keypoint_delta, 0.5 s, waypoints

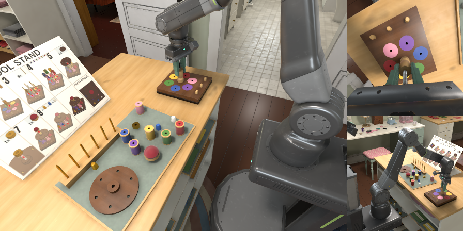R -2 458 718, 0 100 0, -72 0 -69, 27. Base. Camera 541, -5 71 70, 100 6 0

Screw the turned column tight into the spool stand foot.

R500500500506500478495501522 B500500500
